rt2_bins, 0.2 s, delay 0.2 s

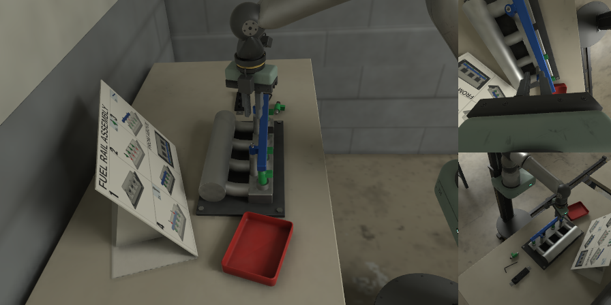R 602 -84 204, -1 0 -100, -96 29 1, 18. Camera 542 708 729, 12 -77 -63, -99 -10 -8

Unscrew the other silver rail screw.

0 128 117 130 127 128 47 214
